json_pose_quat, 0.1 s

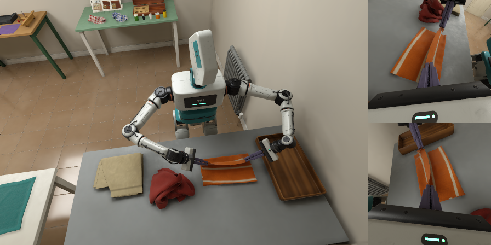R 467 -18 79, 0 74 -67, 88 -32 -35, 2. L 477 244 79, 0 -74 -67, -88 -32 35, 3. Base. Camera 886 -160 1143, -58 4 -82, 12 99 -4
{"right": {"position": [0.467, -0.018, 0.079], "rotation": [0.348, -0.785, -0.468, -0.206], "gripper": 0.002}, "left": {"position": [0.477, 0.244, 0.079], "rotation": [0.347, 0.786, -0.469, 0.207], "gripper": 0.003}, "base": [0.000, 0.000, 0.000]}

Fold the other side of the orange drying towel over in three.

{"right": {"position": [0.481, -0.018, 0.069], "rotation": [0.350, -0.820, -0.418, -0.177], "gripper": 0.006}, "left": {"position": [0.494, 0.245, 0.069], "rotation": [0.349, 0.821, -0.415, 0.177], "gripper": 0.000}}
